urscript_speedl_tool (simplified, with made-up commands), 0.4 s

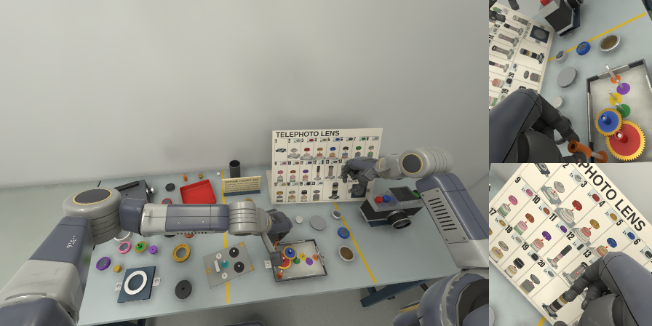R 345 510 408, 0 100 0, -28 0 96, 14, tips 15 26 124, 15 67 125, 7 43 74, -10 40 66, -22 39 60. L 100 610 269, 0 100 0, -87 0 -50, 2, tips 16 -33 124, 17 -57 125, 7 -45 63, -10 -43 56, -22 -41 51. Base. Camera 701, 0 71 71, 100 0 0

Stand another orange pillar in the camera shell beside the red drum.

right: speedl(in_tool([0.000, 0.000, 0.000, 0.00, 0.00, 0.00]), a=5)
right: rq_move(218)
right: set_thumb([0.000, 0.000, 0.000])
right: set_index([0.000, 0.000, 0.000])
right: set_middle([0.000, 0.000, 0.000])
right: set_ring([0.000, 0.000, 0.000])
right: set_little([0.000, 0.000, 0.000])
left: speedl(in_tool([0.002, 0.003, 0.025, 0.00, 0.00, 0.00]), a=5)
left: rq_move(255)
left: set_thumb([0.000, 0.000, 0.000])
left: set_index([0.000, 0.000, 0.000])
left: set_middle([0.000, 0.000, 0.000])
left: set_ring([0.000, 0.000, 0.000])
left: set_little([0.000, 0.000, 0.000])
set_base([0.000, 0.000, 0.000])
